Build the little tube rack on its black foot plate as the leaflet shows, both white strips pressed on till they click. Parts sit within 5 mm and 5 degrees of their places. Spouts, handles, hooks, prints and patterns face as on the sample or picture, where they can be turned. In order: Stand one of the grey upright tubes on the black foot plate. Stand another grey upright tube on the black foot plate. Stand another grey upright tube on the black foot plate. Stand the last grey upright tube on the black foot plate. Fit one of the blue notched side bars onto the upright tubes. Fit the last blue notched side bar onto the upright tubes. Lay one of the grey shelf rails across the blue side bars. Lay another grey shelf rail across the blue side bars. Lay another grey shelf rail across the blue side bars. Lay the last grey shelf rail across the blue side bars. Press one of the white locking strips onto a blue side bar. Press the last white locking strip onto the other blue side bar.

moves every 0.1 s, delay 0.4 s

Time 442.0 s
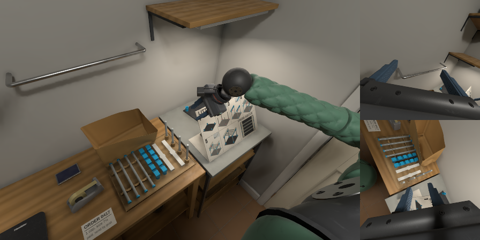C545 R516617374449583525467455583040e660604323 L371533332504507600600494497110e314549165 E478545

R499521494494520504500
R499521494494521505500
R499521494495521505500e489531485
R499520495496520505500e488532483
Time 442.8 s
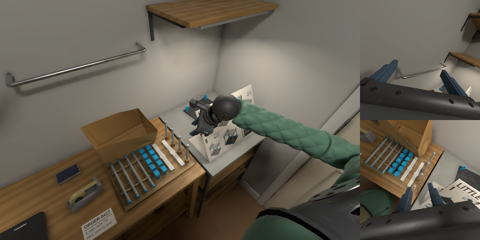C545 R514636369458584533525475594040e654623315 L371533332504507600600494497110e314549166 E478545

R500519496498520507500
R500520495497521507500
R500519495497520506500
R500518495498519506500
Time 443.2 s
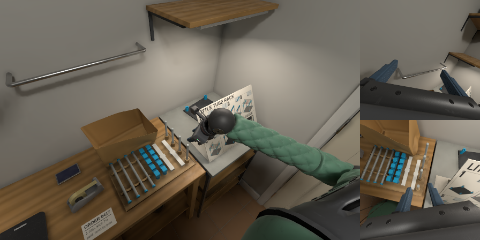C545 R514646368462583541554484583040e649636306 L371533332504507600600494497110e314549166 E478545

R500516496499517505500
R500512497499513504500
R501508498499509503500
R501503499
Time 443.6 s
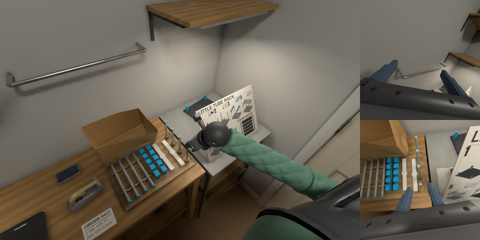C545 R513654366467581548577493563040e642649295 L371533332504507600600494497110e314549166 E478545

hold
hold
hold
hold
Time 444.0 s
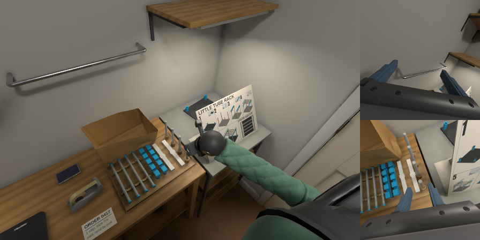C545 R513660365472580553588500547040e636657286 L371533332504507600600494497110e314549166 E478545

hold
R502498499
R503498499
hold
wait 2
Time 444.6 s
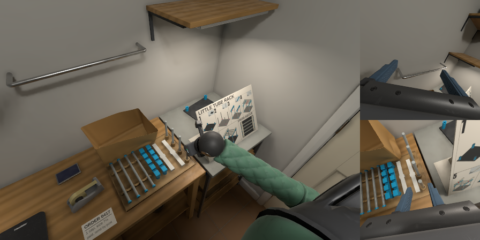C545 R513660365473580553589500546040e635658285 L371533332504507600600494497110e314549166 E478545

Re501497507
Re510487518
Re516478527
Re517474529
Re516473529
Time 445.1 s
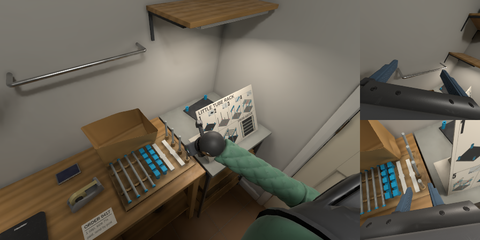C545 R513660365473580553589500546040e636657285 L371533332504507600600494497110e314549166 E478545

Re514473529
Re512473528
Re511473527
Re509474525
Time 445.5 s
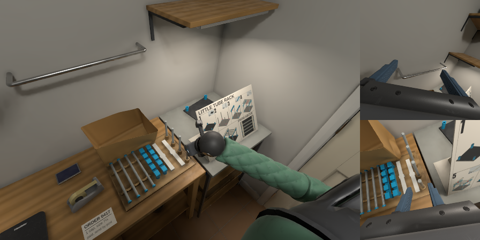C545 R513660365473580553589500546040e642649294 L371533332504507600600494497110e314549167 E478545

Re507475525
Re506475524
R501499499e505476523
Re504477522
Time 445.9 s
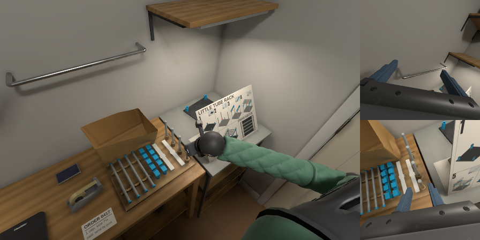C545 R513660365473580553589500546040e648638305 L371533332504507600600494497110e314549166 E478545

Re503478521
Re502479519
Re501479519
Re500480518
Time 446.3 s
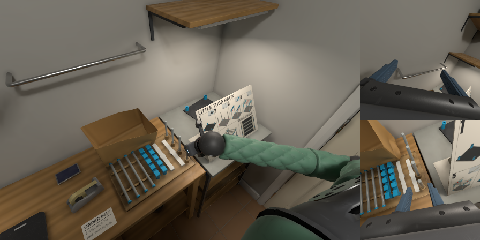C545 R513660365473580553589499546040e652627314 L371533332503507600600494497110e314549166 E478545

Re500480517
Re499481516
Re499482516
Re498483516
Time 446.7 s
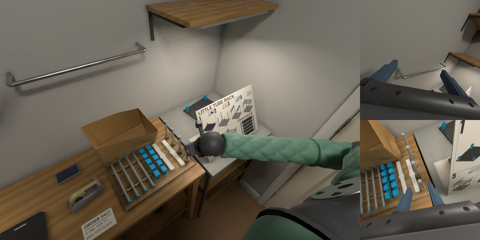C545 R513660365473580553589500546040e653617322 L371533332503507600600494497110e314549166 E478545

Re498483515
Re497484514
Re497484513
Re497484514
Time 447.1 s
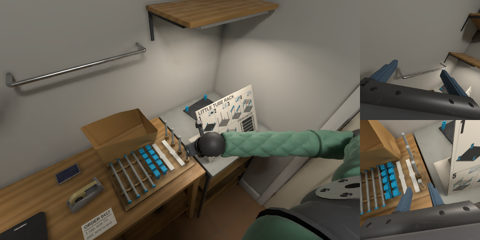C545 R513660365473580553589500546040e654609328 L371533332503507600600494497110e314549166 E478545

Re496484514
Re496485513
Re496485512
Re496486512
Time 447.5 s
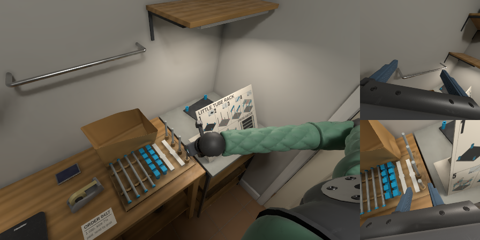C545 R513660364473580553589500546040e653602334 L371533332504507600600494497110e314549165 E478545

Re495486512
Re495485512
Re495485512
Re494485512
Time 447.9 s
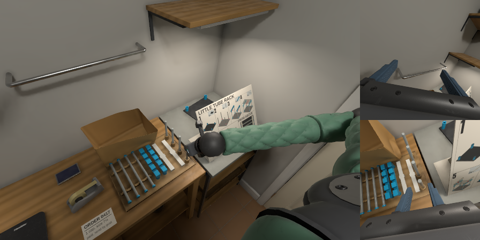C545 R513660364472580553589500546040e652595339 L371533332503507600600494497110e314549165 E478545

Re494487511
Re493485512
Re493485512
Re493484512
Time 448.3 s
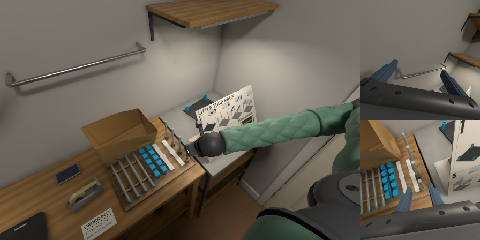C545 R513660364473580553589500546040e651588343 L371533332504507600600494497110e314549165 E478545

Re493484512
Re493484512
Re492484512
Re490485512
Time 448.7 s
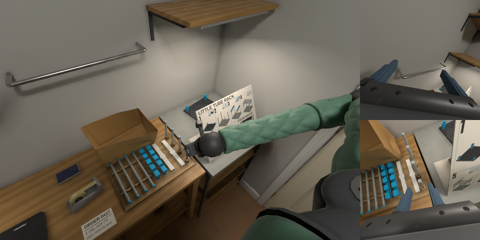C545 R513660364472580553589500546040e649582347 L371533332503507600600494497110e314549165 E478545

Re489483513
Re489482513
Re490482512
Re488483512
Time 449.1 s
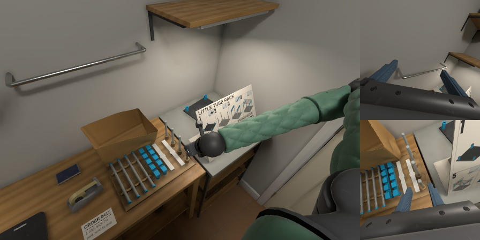C545 R513660364472580553589500546040e646575351 L371533332503507600600494497110e314549165 E478545

Re488483512
hold
hold
hold
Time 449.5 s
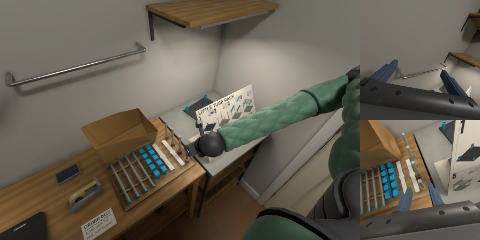C545 R513660364472580553589500546040e643568356 L372533332504507600600494497110e314549165 E478545

R500504503
R498510506e496511502
R495517511500501500500e495518503
R494522515e490517506
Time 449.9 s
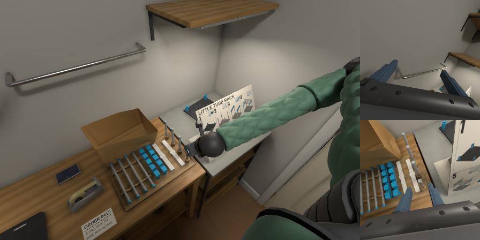C545 R513660364472580553589500546040e641564358 L372533332504507600600494497110e315549165 E478545

R493522515e486512509
R494518512e487507509
R497513508e490506506
R498509505e493504505
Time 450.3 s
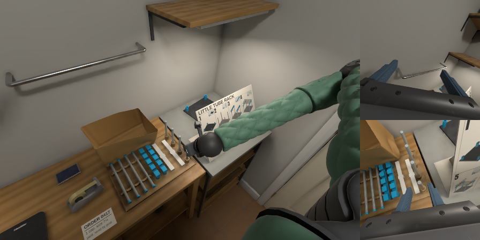C545 R512664367473580553589500546040e639568359 L372533332504507600600494497110e314549165 E478545

R500504502e495503503
Re498500502
R501499500500500501460
hold
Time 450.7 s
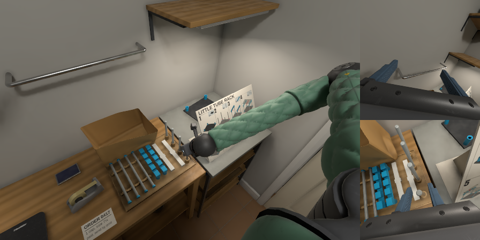C545 R509672372473580553589500546040e635572361 L372533332504507600600494497110e315549165 E478545

R501500500500500500500
hold
hold
hold
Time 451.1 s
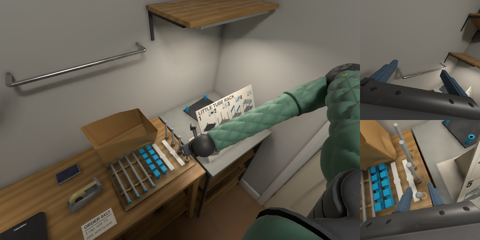C545 R509674373473580553589500546040e634573362 L372533331504507600600494497110e315549165 E478545

R502497499
R502491499
R501483500
R501471501e503484500
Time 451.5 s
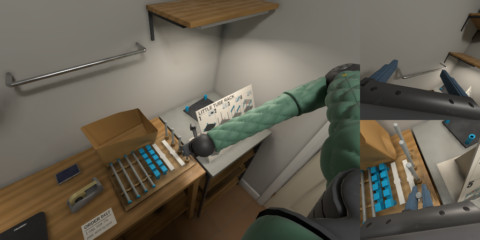C545 R508674373473580553589500546011e634573362 L372533332504507600600494497110e315549165 E478545

R500461504e505479499
R497455515e504475500
R495454526e502473501
R494454534500501500500e499474502
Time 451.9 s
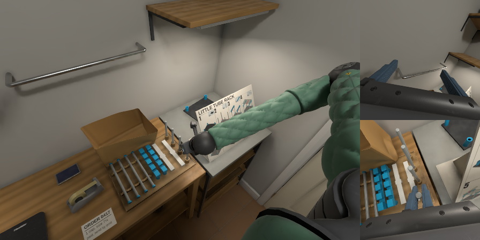C545 R509669373473580553589500545011e636571361 L372533332504507600600494497110e315549165 E478545

R493456537e499475503
R493458539e496476503
R494458541501502500500
R497463543501504500500
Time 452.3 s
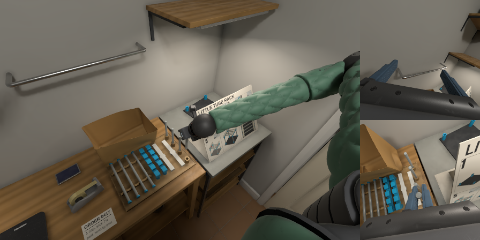C545 R507651382473580553589500545011e638561360 L372533332504507600600494497110e315549165 E478545

R500469546500506500500e492486506
R504478551500509500500e490487508
R508486555500512500500e486493510
R513500554501514500500e484499511
